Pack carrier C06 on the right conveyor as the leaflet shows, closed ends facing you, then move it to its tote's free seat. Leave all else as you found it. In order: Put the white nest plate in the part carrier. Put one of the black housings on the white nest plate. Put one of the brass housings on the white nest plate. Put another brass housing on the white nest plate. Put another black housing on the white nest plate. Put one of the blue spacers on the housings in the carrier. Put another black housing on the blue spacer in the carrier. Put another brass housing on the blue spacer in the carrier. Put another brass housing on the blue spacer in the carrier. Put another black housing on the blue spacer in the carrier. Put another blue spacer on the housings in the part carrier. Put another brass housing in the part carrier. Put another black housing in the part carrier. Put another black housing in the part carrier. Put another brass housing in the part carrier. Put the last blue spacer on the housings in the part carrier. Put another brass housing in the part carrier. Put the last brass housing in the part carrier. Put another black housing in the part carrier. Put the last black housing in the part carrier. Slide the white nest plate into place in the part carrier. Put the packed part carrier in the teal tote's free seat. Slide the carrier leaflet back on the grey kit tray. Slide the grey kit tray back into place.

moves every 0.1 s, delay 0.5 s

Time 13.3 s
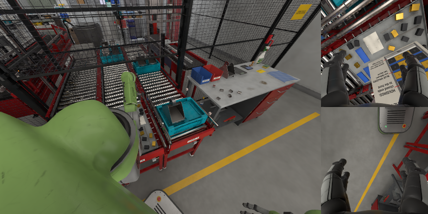C546 R608667244500600500427500568126t518426647i518574647m482574647r482426647e544630210 L446657414501600500486500401126t518574647i518426647m482426647r482574647e460615341 E543546

hold
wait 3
L501499498
hold
hold
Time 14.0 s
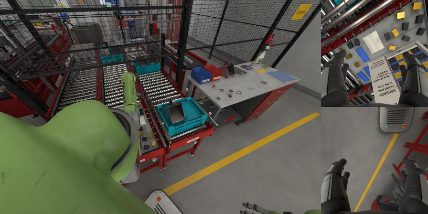C546 R608667244500600500427500568126t518426647i518574647m482574647r482426647e544630210 L446658414500600500486500401126t518574647i518426647m482426647r482574647e460615341 E543546

hold
L504498489500495500500
L508498478500489500500
L512499470500483500500
L514499466499478499500
L515499464499477499500
L514499465499479500500
L512500469499485500500
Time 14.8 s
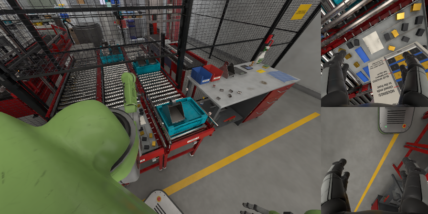C546 R608667244500600500427500568126t518426647i518574647m482574647r482426647e544630210 L446658414500600500488500401126t518574647i518426647m482426647r482574647e460616339 E543546

L510501473499490500500
Re500501500 L507502481499494500500e504496481
Re500502500 L504502488499497500500e503495488
L502502494
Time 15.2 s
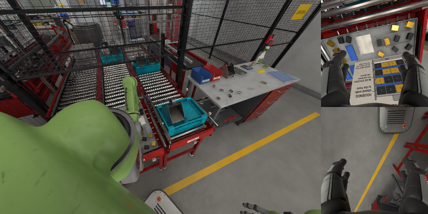C546 R608667244500600500427500568126t518426647i518574647m482574647r482426647e544630210 L452657399500600501519501402126t518574647i518426647m482426647r482574647e464623328 E543546

L500501497
hold
L500499498500499500500
L500499498
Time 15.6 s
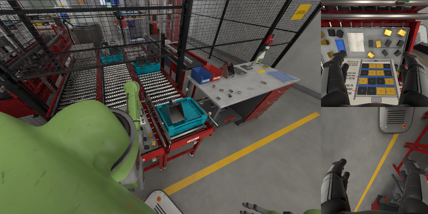C545 R608667245500600500427500568126t518426647i518574647m482574647r482426647e544631211 L457658388500600501536501407126t518574647i518426647m482426647r482574647e466623317 E543546

hold
hold
L491496501500507500500
L482492503500515500500
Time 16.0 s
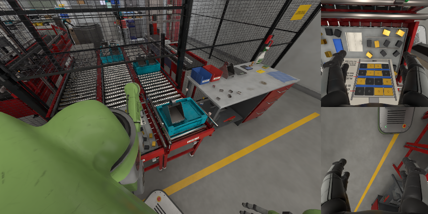C546 R608668244500600500427500568126t518426647i518574647m482574647r482426647e544631210 L457660387500600500537500407126t518574647i518426647m482426647r482574647e467624315 E543546

L473490504500523500500
L465489506500529500500
L460489507500532500500
L458489507501533500500
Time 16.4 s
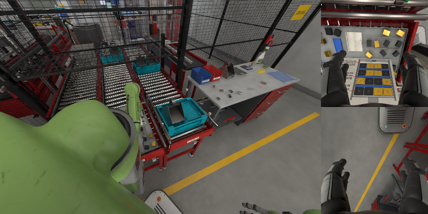C546 R608668245500600500427500568126t518426647i518574647m482574647r482426647e544631210 L457659387500600500536500407126t518574647i518426647m482426647r482574647e467624315 E543546

L457490508501533500500
L456491509500534500500
L456493510500534501500
L455495510501534501500
